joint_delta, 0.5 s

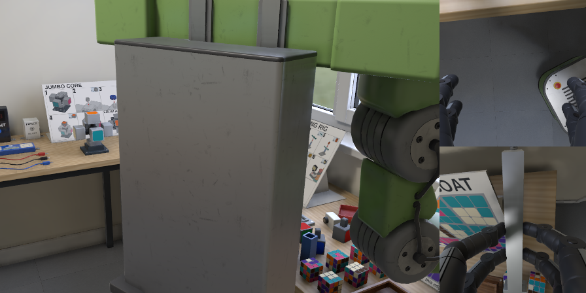R joints 38 4 62 52 152 130 -144, 542 -459 194, 38 11 -92, -36 -90 -26, 13, tips 19 -12 146, 18 17 146, -18 17 146, -18 -12 145. L joints 38 -29 14 128 148 128 160, 314 306 44, 29 -7 -96, -49 -87 -8, 126, tips 18 74 147, 18 -74 147, -18 -74 147, -18 74 147. Torso joints 670. Base. Camera -553 -336 680, 77 55 -31, 59 -81 3

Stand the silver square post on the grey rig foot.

R422268495880615346654487t500532481i500456471m500457471r500539474 L499489523491497506498500 T496 B500500500
